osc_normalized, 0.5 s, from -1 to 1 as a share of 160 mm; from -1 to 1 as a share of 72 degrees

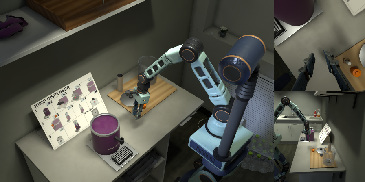R 475 190 916, 5 18 -98, 95 -30 0, 31. Base. Camera -401 1051 2245, 52 -52 -68, -69 -72 2

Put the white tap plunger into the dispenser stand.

[0.375, -0.500, 0.028, -0.025, 0.006, -0.146, 0.55, 0.000, 0.000, 0.000]
